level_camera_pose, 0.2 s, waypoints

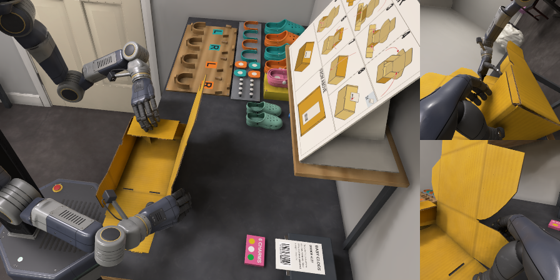R -104 798 505, 3 70 71, 92 -30 26, 83, tips 15 -2 124, 21 96 125, 4 96 125, -12 97 122, -28 97 106. L -180 741 759, 36 85 -37, 6 37 93, 63, tips 15 -8 125, 20 -88 125, 4 -85 125, -12 -79 122, -28 -81 109. Base. Camera 1618, 2 73 68, 100 -2 0
R474699376503570571592470526083t500500500i500500500m500500500r500500500l500500500 L455685440536585463506537593063t500500500i500500500m500500500r500500500l500500500 B500500500

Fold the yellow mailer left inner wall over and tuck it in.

R474701376504570571591469526085t500499500i500501500r500501500l500501500 L455686440536586463506537593060t501498500i501503500r500499500
